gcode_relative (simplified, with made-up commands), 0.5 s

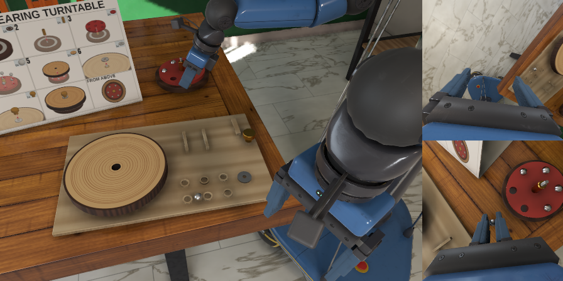R 410 -402 77, 29 -33 -90, -76 -65 0, 17. L 553 158 211, 10 -9 -99, 9 -99 10, 94. Base. Camera 760 265 584, -38 -60 -70, -84 55 -1

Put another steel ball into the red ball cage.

T1 G91 G1 X-46.4 Y-61.5 Z-18.5 A0.1 B0.3 C-11.4 S12.9
